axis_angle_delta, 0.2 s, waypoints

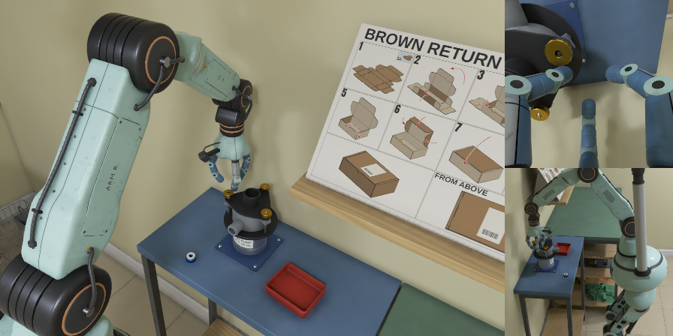R 497 73 180, -1 -1 -100, 63 78 -1, 43, tips 0 -29 147, 26 15 147, -26 15 147. Base. Camera -158 -442 834, 66 46 -59, 59 -81 4

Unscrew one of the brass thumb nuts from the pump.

position: -0.3 1.9 0.0; gripper: 4.1; thumb: 0.0 0.2 -0.1; index: 0.0 0.0 0.0; middle: 0.0 0.0 0.0
base: 0.0 0.0 0.0
